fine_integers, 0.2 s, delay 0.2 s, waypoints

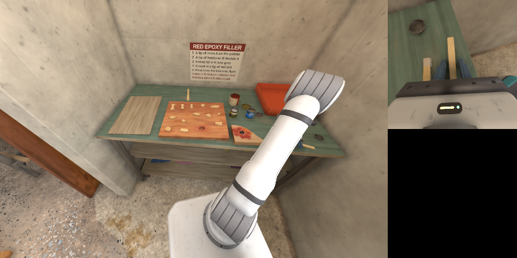R 322 -570 16, -33 -58 -75, -87 50 0, 31. Base. Camera 2 134 627, 67 -14 -73, -21 -98 0
32182,-57048,1562,12363,-21366,4715,3114,0,0,0

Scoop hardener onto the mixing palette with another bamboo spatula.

32150,-57026,1579,12377,-21363,4708,716,31,0,0
